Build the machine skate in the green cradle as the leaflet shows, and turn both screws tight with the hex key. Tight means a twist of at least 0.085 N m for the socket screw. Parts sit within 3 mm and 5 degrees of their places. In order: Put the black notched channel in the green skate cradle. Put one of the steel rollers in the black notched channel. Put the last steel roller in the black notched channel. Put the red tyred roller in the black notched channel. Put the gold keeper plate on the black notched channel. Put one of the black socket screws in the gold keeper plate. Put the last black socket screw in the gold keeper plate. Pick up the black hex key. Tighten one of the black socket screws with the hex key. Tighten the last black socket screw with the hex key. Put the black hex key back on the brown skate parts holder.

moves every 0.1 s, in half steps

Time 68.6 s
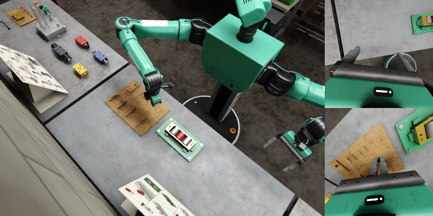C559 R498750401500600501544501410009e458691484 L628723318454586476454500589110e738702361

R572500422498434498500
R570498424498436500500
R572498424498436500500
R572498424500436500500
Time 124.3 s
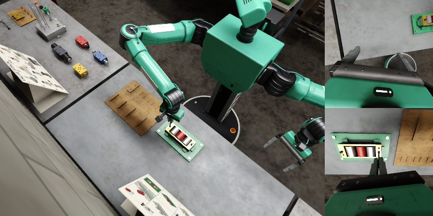C559 R518744375501600501422500563004e469674451 L628723318454586476454500589110e738702362

R500498502500610502500
R500498502500612502500e508478496
R500498502500610502500
R500498502500610502500
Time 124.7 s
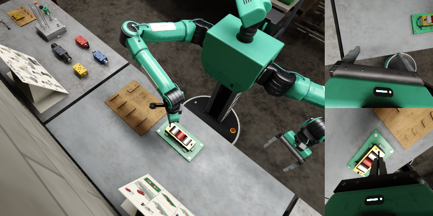C559 R518744375501600501493499600004e470670451 L628723318454586476454500589110e738702361

R498498502500602502500
R498490502500566500500
R498484502500518500500
R500486504500458500500
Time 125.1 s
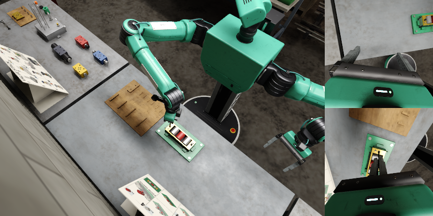C559 R518742374501600501527498596004e471668451 L628723318454586476454500589110e738702361

R502494504500414500500e498510496
R500498504498394500500
R500500502498388500500
R500500502500388498500
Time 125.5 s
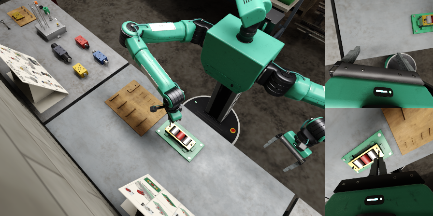C559 R518742375500600501451499587004e470671451 L628723318454586476454500589110e738701362

R500498502500390498500
R500498502500390498500e496516500
R500498504500388500500
R502498504498388500500
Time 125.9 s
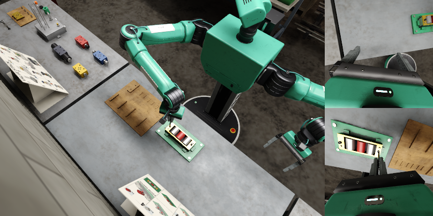C559 R518741374500600502403500524004e469675451 L628723318454586476454500589110e738702362

R502498504498390498500
R498500504500390498500e498512498
R498500502500390498500
R500498502500390498500
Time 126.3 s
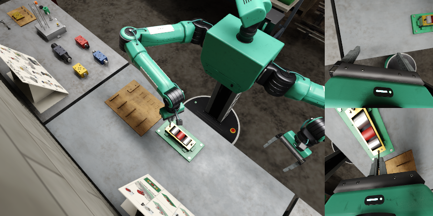C559 R518742375501600501416501446004e468678451 L628723318454586476454500589110e738702362

R500498504500388498500
R500498502498388500500
R500500502498390500500
R500498504500390498500e498510500
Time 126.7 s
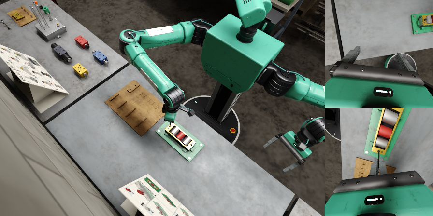C559 R518742374500600501482501402004e467682451 L628723318454586476454500589110e738702362

R500498504500388498500
R500498502500390500500
R502500502500390500500
R502498502500388498500e500506498
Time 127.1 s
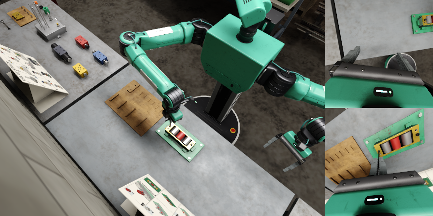C559 R518742374500600501560501420004e467685451 L628723318454586476454500589110e738702362

R500498504500390498500
R498498504500390500500
R500498504500390500500
R502498502500388498500
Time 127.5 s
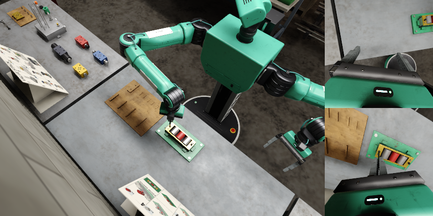C559 R518742375500600501599500489004e467687451 L628723318454586476454500589110e738702361

R500498502498396498500
R500502502498434500500
R500504504500476500500
R500508504
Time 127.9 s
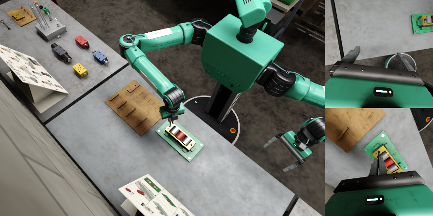C559 R518742375501600501596499528004e466689451 L628723318454586476454500589110e738702361

R500510502
R500506502
R500502504e500496500
Re500496500
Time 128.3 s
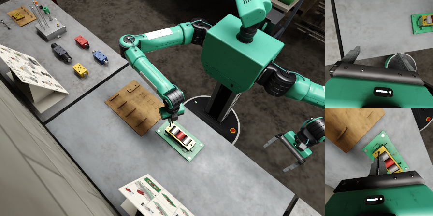C559 R518744374501600501596499528004e466689451 L628723318454586476454500589110e738702361

hold
R500500504500508500500
R500500504500546500500
R500500502502586502500
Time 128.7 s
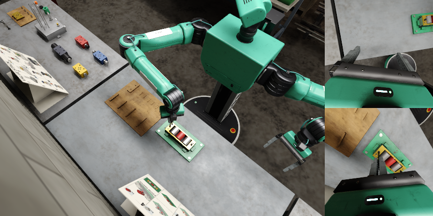C559 R518744375501600501600499506004e466689451 L628723318454586476454500589110e738701362

R500500502502606502500e504488494
R500500504500608502500
R500500504500610502500
R498500504500610500500
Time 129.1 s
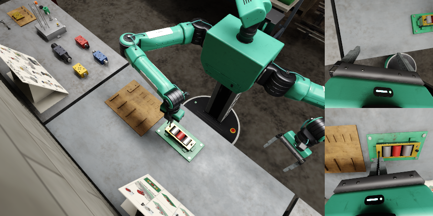C559 R518744374500600501573500432004e467687451 L628723318454586476454500589110e738702361

R498500504500610500500e502490498
R500500504500610502500
R500500502502610502500
R500500502502610502500
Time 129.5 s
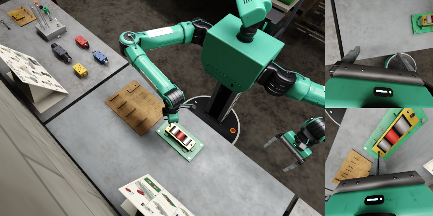C559 R518744374501600501501501400004e467685451 L628723318454586476454500589110e738701362

R500500504500610502500e502486500
R500500504500610502500
R500498504500610502500
R500498502500610502500
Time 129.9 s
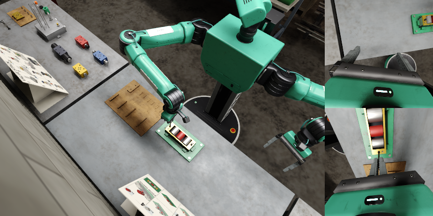C559 R518744375500600501428501431004e467682451 L628723318454586476454500589110e738702362

R500498504500610502500e504484498
R498498504500610502500
R500498504500612502500
R500498502500610502500
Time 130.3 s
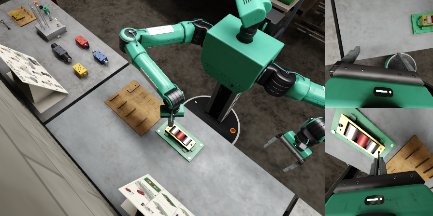C559 R518744375501600501400500505004e468680451 L628723318454586476454500589110e738702361

R500498502500610502500e506482494
R500498502500610500500
R500498502500610502500
R500498502500610502500
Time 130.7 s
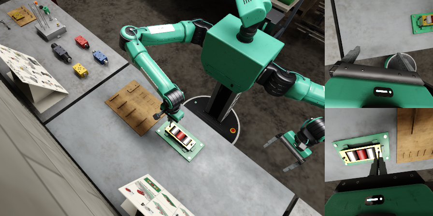C559 R518744375501600501435499576004e468676451 L628723318454586476454500589110e738702362

R500498502500610502500e506480498
R498498502500606502500
R498498502500588502500
R500498504500568502500
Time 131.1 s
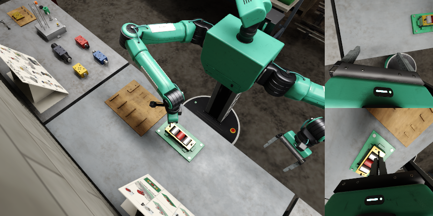C559 R518744374501600502500498600004e469673451 L628723318454586476454500589110e738702361

R500498504500558502500
R500498502500556502500
R500498502500554502500
R500498502500550500500
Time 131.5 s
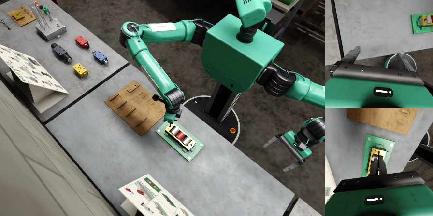C559 R518744375501600501539499592004e470671451 L628723318454586476454500589110e738702361

R500498502500534500500
hold
hold
hold
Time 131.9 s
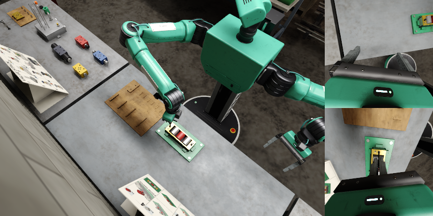C559 R518744374501600501548499588004e470671451 L628723318454586476454500589110e738702361

R500498504500482500500e502496498
R500496504500464500500
R500488504500466500500
R500478504500470500500
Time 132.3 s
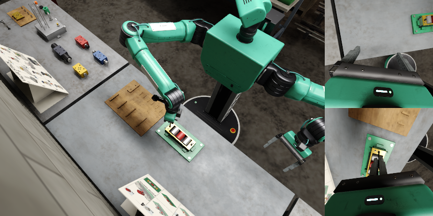C559 R518742375501600501528498596004e470670451 L628723318454586476454500589110e738702362

R500472502500446500500
R502474502500416498500
R502482500500398498500
R504486498498390498500
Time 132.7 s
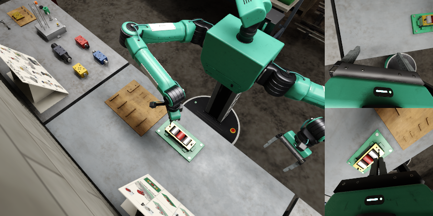C559 R518738374501600502467499594004e469671451 L628723318454586476454500589110e738702362

R508490494498386500500e502510488
R512492490498388500500
R518490486500388500500
R520494482500388498500
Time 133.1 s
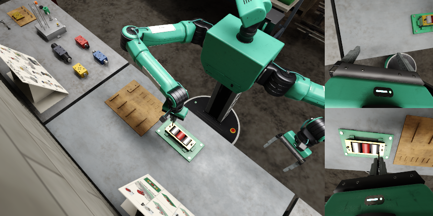C559 R521736371500600501408500539004e470674448 L628723318454586476454500589110e738702362

R524496479498388498500
R527496477498388498500
R529496477498388500500
R529498477498388500500e519514462
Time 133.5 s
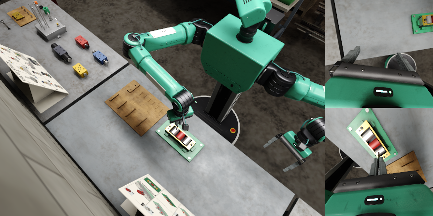C559 R527736366500600501409500458004e473678441 L628723318454586476454500589110e738702362

R527500477500386500500e519512464
R522500480500388500500e517514468
R522498480500388498500e515516472
R522498480498388498500e517512472
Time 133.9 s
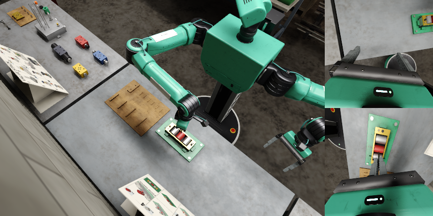C559 R532736361500600501470501405004e476681435 L628723318454586476454500589110e738701362

R522500480498388500500
R522500480500386500500
R524498479500386500500
R527498477500386500500
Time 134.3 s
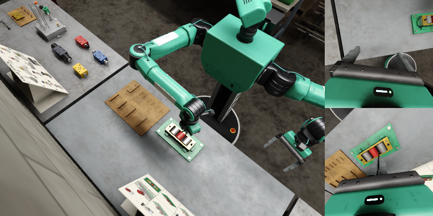C559 R537736355500600501551500414004e480684429 L628723318454586476454500589110e738702362

R527502477500388500500
R524504479500388498500
R520504482498388498500
R518504486498388500500
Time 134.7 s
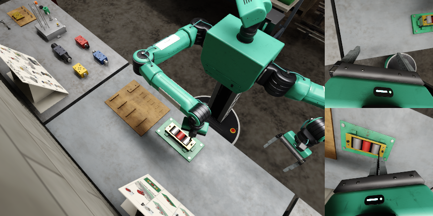C559 R542737351501600500598499479004e485687423 L628723318454586476454500589110e738702361

R514506490498396500500
R512508492500408500500
R508514494500440500500
R506518496500472500500
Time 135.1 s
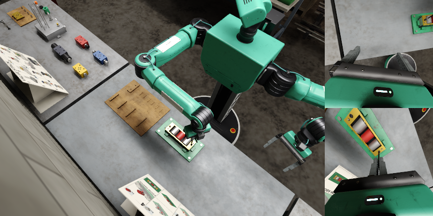C559 R544740348500600501594499534004e487690421 L628723318454586476454500589110e738702361

R504512498
R502504502498498500500
hold
R500498504500500500500
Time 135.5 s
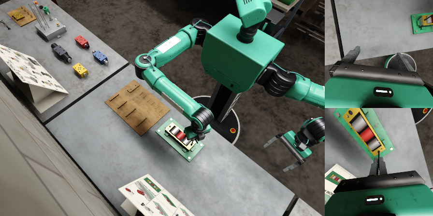C559 R545741348500600500593500536004e487691420 L628723318454586476454500589110e738702361

hold
R500500502
R500504502
R500510502
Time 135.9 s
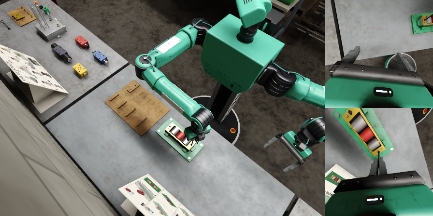C559 R545742348500600500593499536004e487691420 L628723318454586476454500589110e738702361

R500512502
hold
hold
hold
R500496502
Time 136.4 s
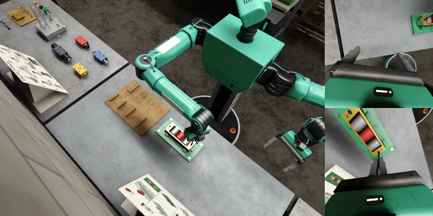C559 R545743348500600500593500536004e487692420 L628723318454586476454500589110e738702361

R500492502500502500500
R500490504500516500500
R500492504498530500500
R500498504498524500500
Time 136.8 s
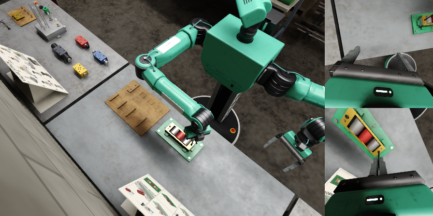C559 R545742348500600500597500523004e487691420 L628723318454586476454500589110e738702361

R500502502
R500506502
R500508502
R500508502
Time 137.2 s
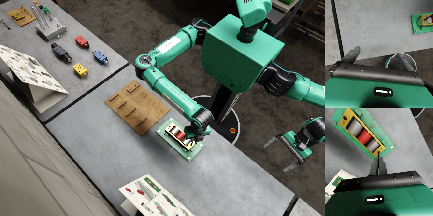C559 R545743348500600500598500522004e487691420 L628723318454586476454500589110e738702361

hold
hold
R500504502500546500500
R500504502500592500500
R500504502500610500500
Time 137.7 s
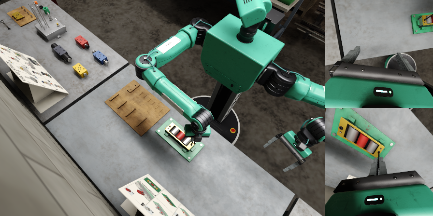C559 R545743348500600500599500489004e487691420 L628723318454586476454500589110e738702361

R500504502500610500500e504492496
R500504502500612500500
R500504502500612500500
R500504502500612500500
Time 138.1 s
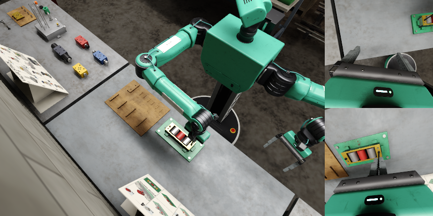C559 R545743348500600501561500421004e488689420 L628723318454586476454500589110e738701361

R500504502500612500500
R500504504498612500500
R500504504498612500500
R500504502500612500500
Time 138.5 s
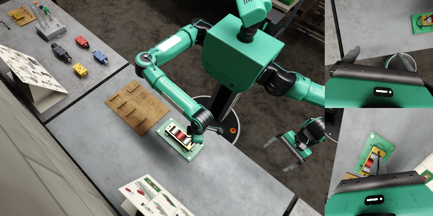C559 R545743348500600500483500401004e487688420 L628723318454586476454500589110e738701361

R500504502500612500500
R500504502500612502500
R500504502500610500500
R500504502500612500500e502488500
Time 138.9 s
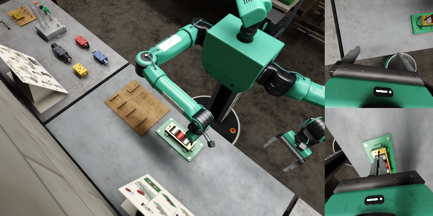C559 R545743348500600501417501445004e488686420 L628723318454586476454500589110e738701361

R500502502498612500500
R500502502498612502500
R500502502500612500500
R500502502500612500500
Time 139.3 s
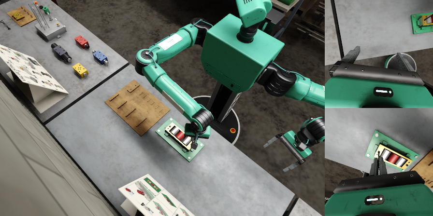C559 R545743348500600501403500523004e488684420 L628723318454586476454500589110e738701361

R500502502500612500500
R500502502500610502500
R500502502500612502500
R500502502498612502500
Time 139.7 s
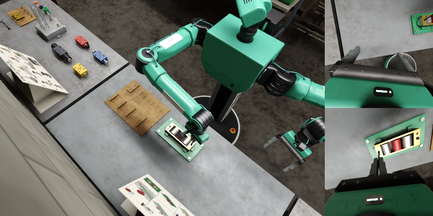C559 R545743348500600501451499587004e489681420 L628723318454586476454500589110e738701361

R500502502498612500500
R500502502498612500500
R500502502500604500500
R500494502500566500500
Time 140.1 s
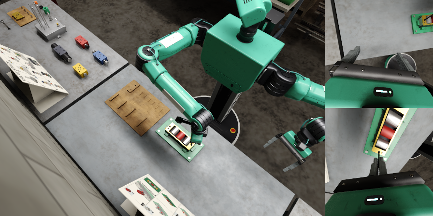C559 R545743348500600500528499596004e489678421 L628723318454586476454500589110e738701361

R500488502500518500500
R500486502500460500500
R500492504498414500500
R500498504498394500500
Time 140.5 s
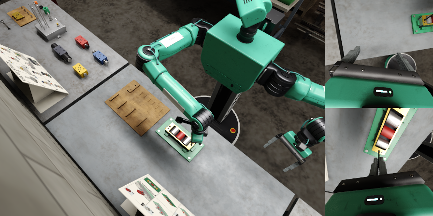C559 R545741348500600501507499600004e489678421 L628723318454586476454500589110e738701361

R500500502500390500500
R500498502500390500500
R500498502500390500500
R500498504500390500500
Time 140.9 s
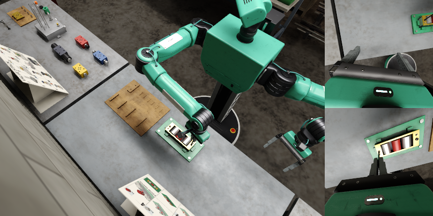C559 R545741348500600500432500574004e488682421 L628723318454586476454500589110e738701361

R500498504500390500500
R500498504500390500500
R500498502500390498500
R500498502500390498500
